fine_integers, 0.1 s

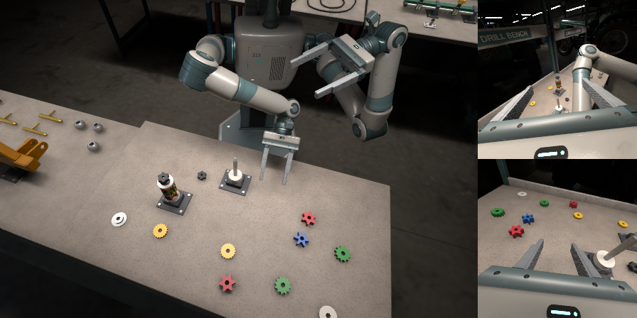R 667 -18 86, 79 -21 -58, -25 -97 1, 71. L 527 51 420, 34 -90 -26, -93 -36 1, 128. Base. Camera 1107 -151 872, -56 1 -83, 2 100 0
66701,-1785,8593,26611,-3266,13785,7088,52683,5099,42005,17024,-11545,12918,12800,0,0,0

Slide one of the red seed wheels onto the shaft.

71531,3713,8085,27633,-658,14338,7088,52656,5123,42026,17013,-11560,12928,12800,2,-2,0
